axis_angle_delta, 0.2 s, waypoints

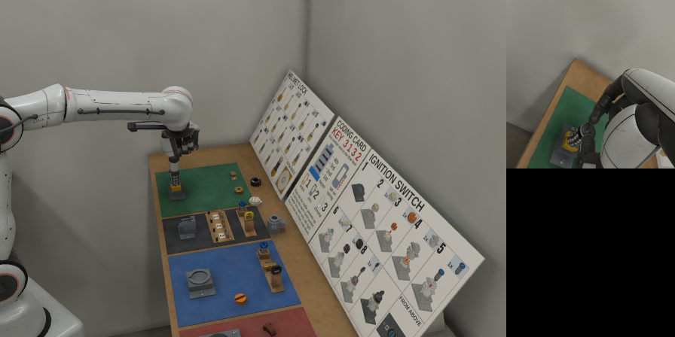R 614 11 87, 2 3 -100, 67 74 3, 10, tips 24 44 154, 26 86 157, 9 63 92, -14 60 82, -31 59 74. Base. Camera -207 -997 800, 66 57 -49, 64 -76 -1

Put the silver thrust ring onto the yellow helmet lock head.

position: 0.0 0.0 -0.9; rotation: 0.24 -0.36 -0.90 0.3; gripper: 0.0; thumb: 0.1 0.3 -0.1; index: 0.0 -0.3 -0.2; middle: 0.0 0.0 0.0; ring: 0.0 0.0 0.0; little: 0.1 -0.1 0.1
base: -0.1 0.0 0.0
